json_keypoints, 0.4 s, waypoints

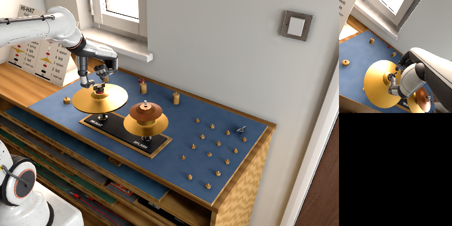R 503 109 181, 2 -1 -100, 100 -1 2, 16, tips 24 40 155, 24 93 156, 9 61 105, -14 58 93, -30 56 84. Base. Camera -180 -644 752, 68 45 -58, 56 -83 2
{"arm": {"points": [500.9, 110.2, 301.1, 485.4, 109.2, 180.7, 521.5, 108.8, 181.5], "thumb": [24.5, 39.8, 154.9], "index": [24.5, 93.1, 156.4], "middle": [9.3, 61.3, 105.0], "ring": [-13.8, 57.5, 93.4], "little": [-30.0, 56.0, 84.2]}, "base": [0.0, 0.0, 0.000]}

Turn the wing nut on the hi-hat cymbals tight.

{"arm": {"points": [501.7, 106.3, 301.1, 488.8, 100.2, 180.6, 521.8, 114.9, 181.7], "thumb": [23.7, 39.9, 155.0], "index": [24.5, 93.1, 156.3], "middle": [9.3, 61.3, 104.6], "ring": [-13.8, 57.5, 93.0], "little": [-29.9, 56.0, 83.9]}, "base": [0.0, -0.2, 0.000]}
